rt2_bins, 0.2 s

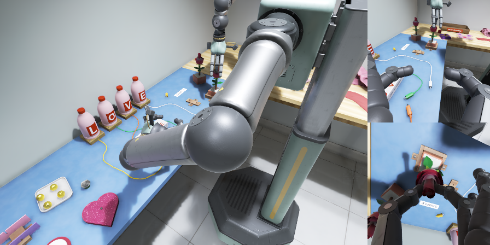R 385 -185 963, 0 0 -100, -35 94 0, 12, tips 0 -15 144, 23 78 145, 0 14 146, -23 78 145. L 350 319 993, 13 -98 -14, -99 -14 0, 46, tips 0 33 129, 23 -96 135, 0 -31 131, -23 -103 129. Base. Camera -28 801 1492, 42 -63 -65, -85 -52 -4

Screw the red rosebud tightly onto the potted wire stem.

0 128 128 128 129 128 90 255 128 128 128 128 128 128 128 128 128 128 128 128 128 128 128 128 128 128 161 128 128 128 128 128 128 128 128 128 128 128 128 128 128 128
